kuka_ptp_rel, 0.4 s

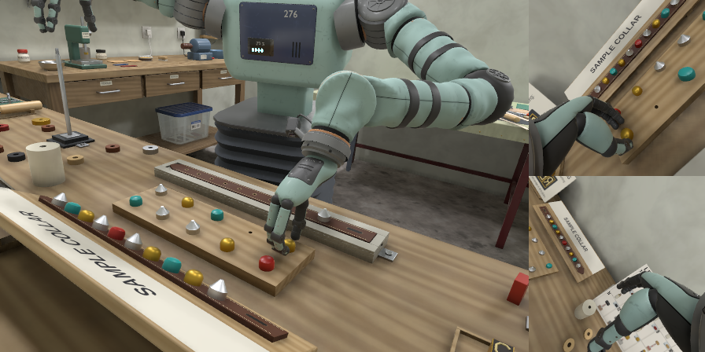R joints 90 98 -60 131 -123 87 -145, 442 -276 276, 0 0 -100, 100 0 0, 81, tips 13 -10 103, 18 89 104, 3 90 105. L joints 53 52 -47 99 65 -75 60, 572 191 34, 0 0 -100, -97 26 0, 26, tips 13 -21 105, 20 -59 105, 5 -59 105. Torso joints 228. Camera 981 290 299, -87 -30 -39, -34 94 6

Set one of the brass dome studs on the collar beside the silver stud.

R: PTP_REL {A1 -0.02, A2 -0.14, A3 -0.06, A4 -0.16, A5 -0.06, A6 0.01, A7 -0.05}
L: PTP_REL {A1 -0.32, A2 -0.57, A3 -0.23, A4 -0.77, A5 -0.77, A6 0.72, A7 -0.41}
L: GRIP(15.7)
L: SET_thumb({thumb_x 0.1, thumb_y 0.0, thumb_z -0.9})
L: SET_index({index_x 0.0, index_y 6.3, index_z 0.1})
L: SET_middle({middle_x 0.0, middle_y 6.3, middle_z 0.0})
